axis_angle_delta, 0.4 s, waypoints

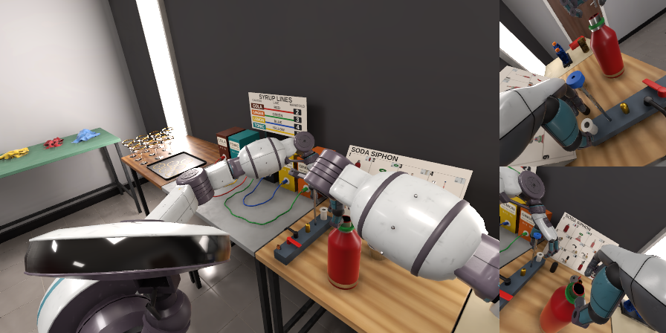R 687 -14 1101, 13 7 -99, 99 1 14, 33, tips 24 22 137, 24 95 139, 9 54 93. L 866 193 958, 0 0 -100, -1 100 0, 50, tips 22 -23 153, 30 -93 155, 6 -93 154. Base. Camera 117 -340 1577, 55 72 -43, 76 -65 -11

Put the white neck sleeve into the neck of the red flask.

right position: -0.6 -7.9 3.2; rotation: 0.91 0.39 -0.10 0.1; gripper: 3.3; thumb: 0.0 0.0 0.0; index: 0.0 -0.1 0.0; middle: 0.0 0.0 0.0
left position: -0.2 0.0 -3.4; rotation: -0.92 -0.03 -0.38 0.1; gripper: 5.0; thumb: 0.0 0.0 0.0; index: 0.0 0.0 0.0; middle: 0.0 0.0 0.0
base: 0.0 0.0 0.0
